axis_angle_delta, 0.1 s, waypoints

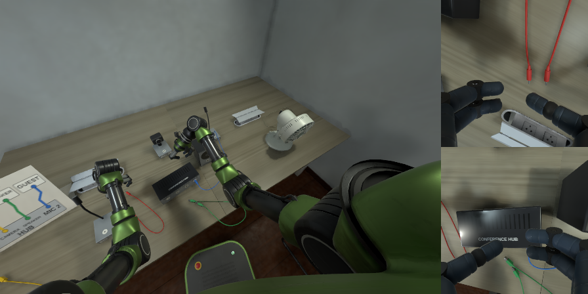R 618 51 960, 9 22 -97, 39 -90 -17, 26, tips 0 -22 129, 12 21 130, -12 21 131. L 576 391 862, 29 -5 -95, -54 82 -21, 27, tips 0 22 130, 12 -21 131, -12 -22 130. Base. Camera 108 -20 1630, 60 -18 -78, -28 -96 0

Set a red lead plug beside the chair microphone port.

right position: 0.0 0.0 0.0; rotation: 0.21 -0.36 0.91 0.5; gripper: 2.7; thumb: 0.0 0.0 0.0; index: 0.0 -0.1 0.0; middle: 0.0 0.1 0.0
left position: 0.2 3.4 -2.0; rotation: 0.11 0.97 0.20 7.9; thumb: 0.0 0.1 0.0; index: 0.0 0.0 0.0; middle: 0.0 0.1 0.0
base: 0.0 0.0 0.0
